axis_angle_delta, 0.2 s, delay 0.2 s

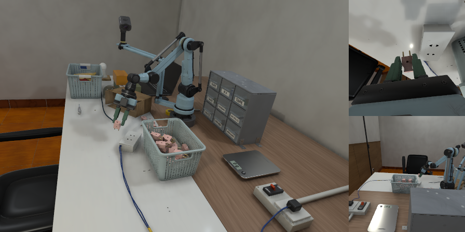R 381 -183 101, 44 -4 -90, -30 93 -19, 29. Camera 1154 367 598, -85 -31 -42, -39 91 13

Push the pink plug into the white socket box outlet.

position: -2.2 6.1 0.5; rotation: 0.69 -0.70 -0.19 20.1; gripper: 0.0
